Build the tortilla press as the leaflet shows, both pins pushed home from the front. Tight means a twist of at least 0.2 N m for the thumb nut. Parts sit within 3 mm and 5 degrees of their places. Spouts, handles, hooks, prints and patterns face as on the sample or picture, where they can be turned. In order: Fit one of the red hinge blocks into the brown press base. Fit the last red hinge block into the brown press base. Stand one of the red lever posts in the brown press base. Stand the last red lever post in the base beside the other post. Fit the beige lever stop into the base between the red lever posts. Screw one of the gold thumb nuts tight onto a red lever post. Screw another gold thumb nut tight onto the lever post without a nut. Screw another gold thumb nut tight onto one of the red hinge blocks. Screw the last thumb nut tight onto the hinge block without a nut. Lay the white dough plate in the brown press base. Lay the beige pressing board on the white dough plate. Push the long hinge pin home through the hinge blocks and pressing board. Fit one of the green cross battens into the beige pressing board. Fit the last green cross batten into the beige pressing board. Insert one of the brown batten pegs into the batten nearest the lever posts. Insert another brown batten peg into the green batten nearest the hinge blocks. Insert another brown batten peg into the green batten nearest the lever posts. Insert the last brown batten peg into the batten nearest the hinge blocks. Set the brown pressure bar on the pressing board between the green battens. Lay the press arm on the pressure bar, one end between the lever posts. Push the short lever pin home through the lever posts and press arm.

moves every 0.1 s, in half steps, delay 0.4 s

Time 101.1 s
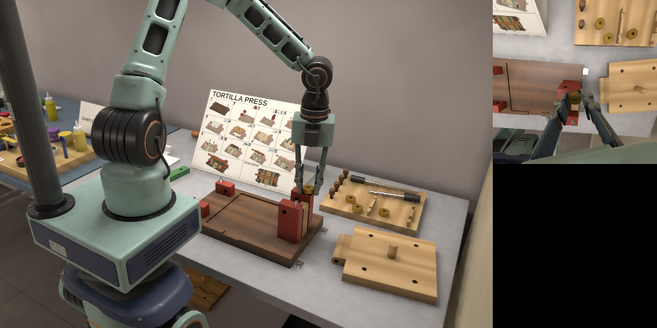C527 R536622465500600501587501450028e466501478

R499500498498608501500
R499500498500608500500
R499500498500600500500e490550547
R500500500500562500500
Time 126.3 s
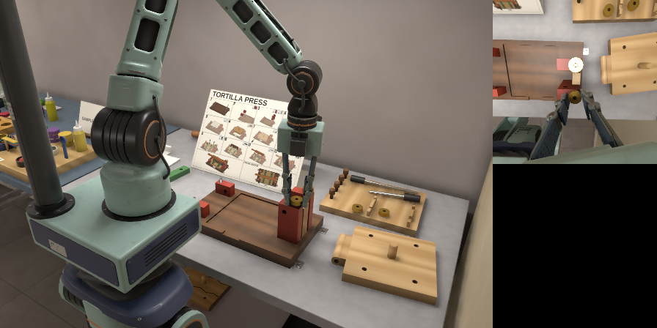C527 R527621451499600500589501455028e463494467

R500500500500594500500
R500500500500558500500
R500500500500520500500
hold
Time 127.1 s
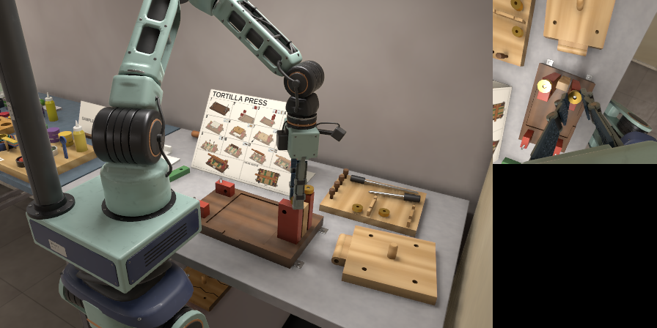C527 R527621451500600500506500400028e461504483

R500500500500412500500
R501500497500394500500
R500500500499396498500
R500500500499394498500
R500500500500394500500
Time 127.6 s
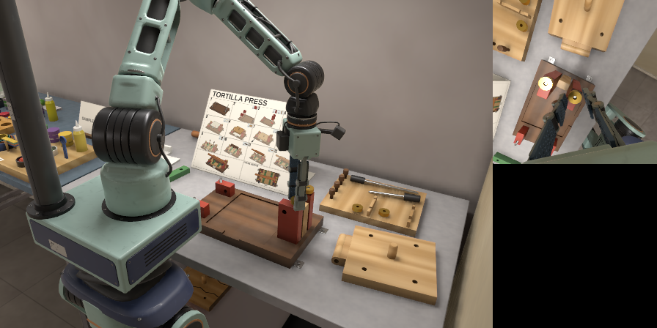C527 R527621451499600500533500406038e462500478

R500500500500394500500
R500500500500396500500
R500498500500396500500
R500498500500394500500
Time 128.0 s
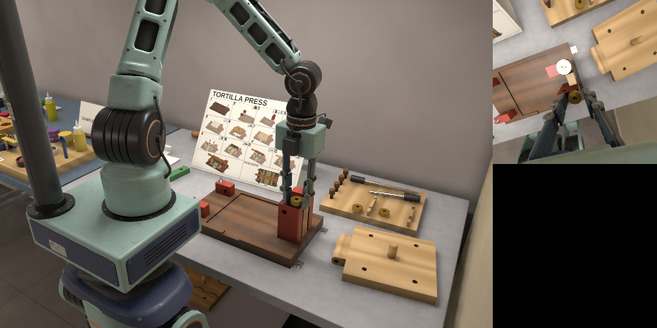C527 R527622451500600500595500469038e463493466

R500500500500394500500
R500500500500396500500
R500500500500394500500
R500500500500394500500
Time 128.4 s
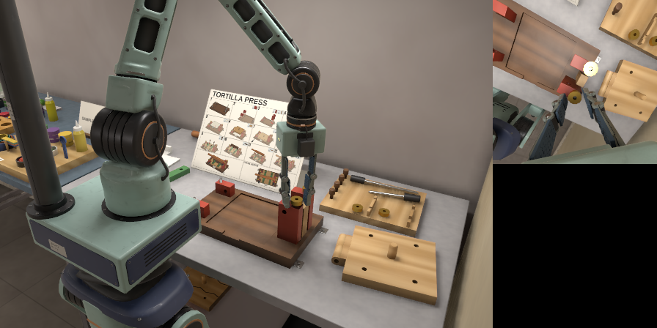C527 R527621451500600500593500538038e465489456

R500500500500394500500
R500500500499394498500
R500500500499394498500
R498500501500394500500
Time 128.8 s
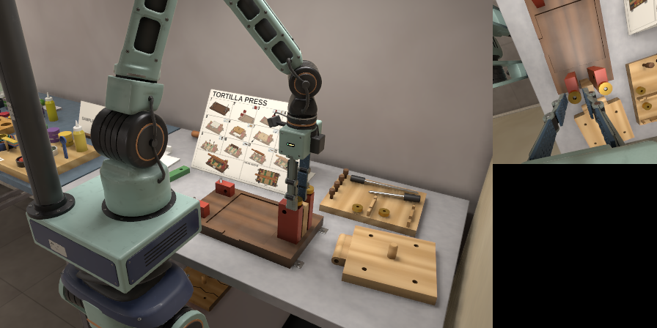C527 R527621451500600501527500596038e467488450

R500500500500392500500
R500500500500394500500
R500500500500394500500
R500500500500394500500
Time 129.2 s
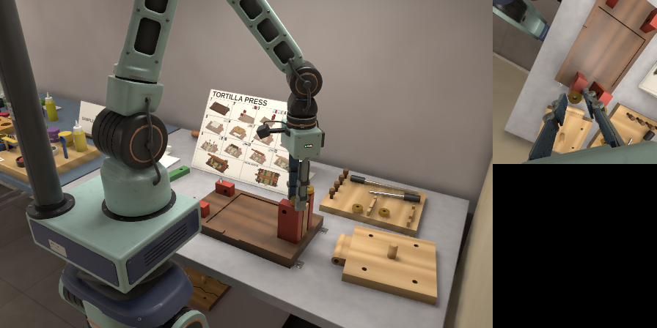C527 R527621451500600500458500591038e468487445

R500500500500394500500
R500500500499394498500
R500500500499394498500
R500500500500400500500
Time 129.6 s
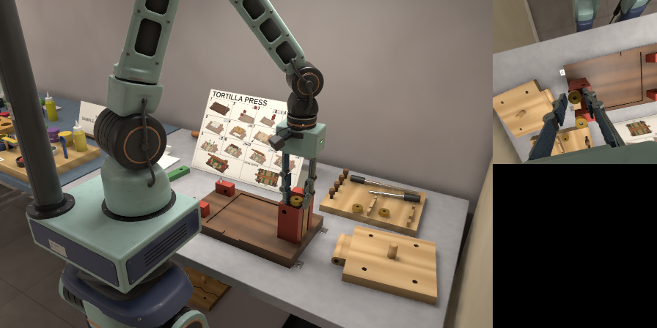C527 R527621451499600501405499532038e469487441

R500500500500438500500
R500500500500478500500
hold
hold
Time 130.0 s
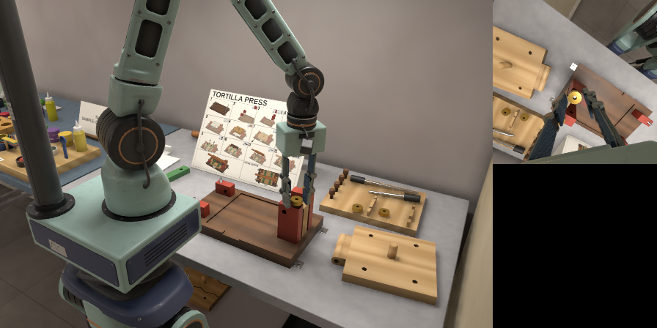C527 R527621451499600500416500447038e470486439

R500500500500506500481
R500500500500516500500e498500511
R500500500500548500500
R500500500500582500500
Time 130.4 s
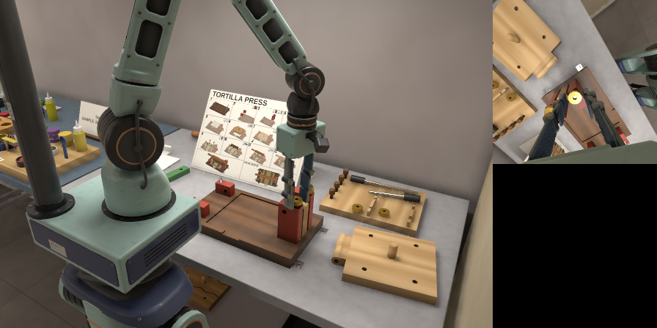C527 R527621451499600500421500438038e470486438

R500502500500598500500
R501502502500602500500
R501502502501604502500
R501502502501604502500
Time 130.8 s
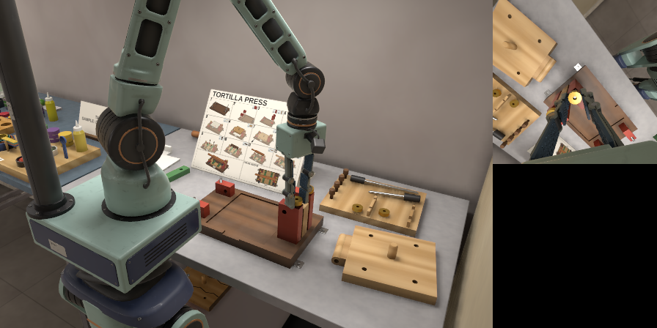C527 R527621451500600500408500461028e469486440

R501502502500602500500
R501502502501602502500
R501502502501602502500
R501502502500602500500
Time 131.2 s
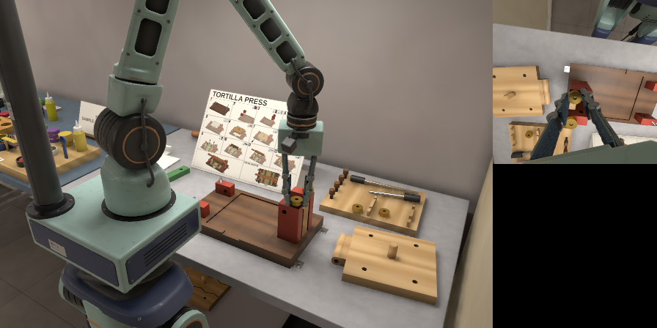C527 R527621451500600500407500536028e469487443

R501502502500600500500
R500502500503600501500
R500502500502602499500
R500502500500600500500
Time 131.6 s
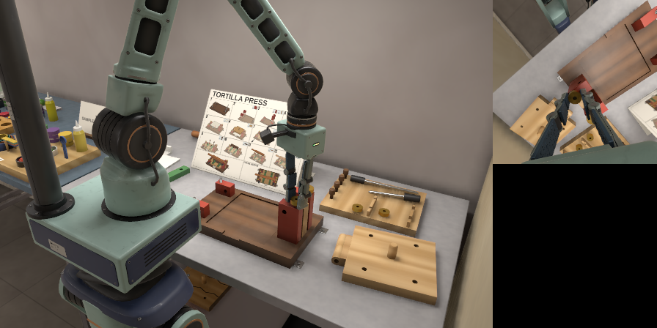C527 R527621451500600500459500591028e468487447

R500502500501602502500e495508529
R502502499502602499500
R500502500500602500500
R500502500500602500500
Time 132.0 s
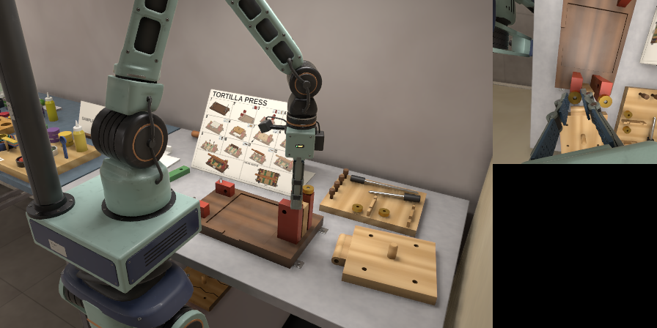C527 R527621451500600500534500594028e467488451

R500502500500602500500
R500502500500600500500
R500502500500602500500e491518546
R500502500500604500500
